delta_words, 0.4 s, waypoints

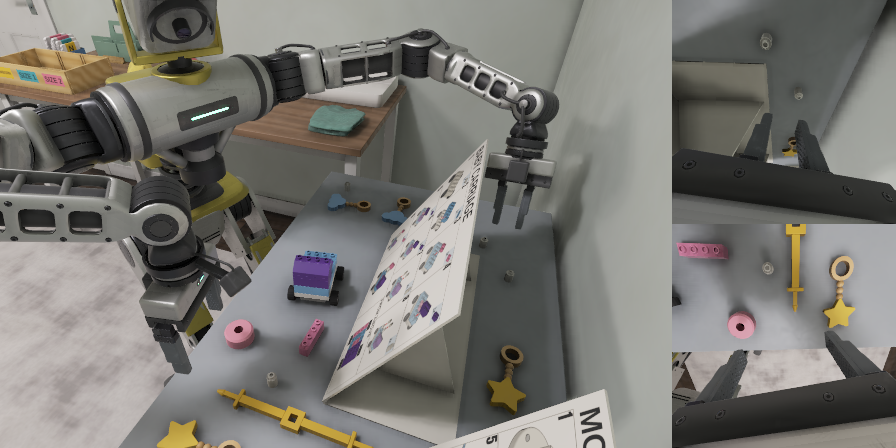R -191 463 357, 0 100 0, -16 0 -99, 98. L 328 456 612, -12 92 -38, 86 -10 -50, 30. Base. Camera 574, 0 61 80, 100 0 0

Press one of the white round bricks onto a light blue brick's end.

R right 0 tipaway 0 L right 18 down 71 near 38 tipnear 2 ccw 14 tipleft 7 B500500500
